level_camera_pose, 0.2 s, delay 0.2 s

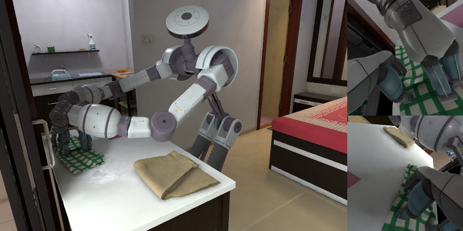R -487 513 1166, -3 100 -3, 60 -1 -80, 75, tips 21 12 154, 30 104 155, 6 109 154. L -572 513 1099, -4 100 -3, 71 1 -71, 70, tips 21 -15 154, 30 -102 155, 6 -107 154. Base. Camera 1394, -1 30 95, 100 3 0
R378628541497600497560499420075t500500500i500500500m500500500 L357628525496600497571501429070t500500500i500500500m500500500 B500500500

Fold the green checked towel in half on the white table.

R378629541498600497560499420038t501521498i500484498m500485499 L357630525496600497571501429037t501486498i500509499m500508500
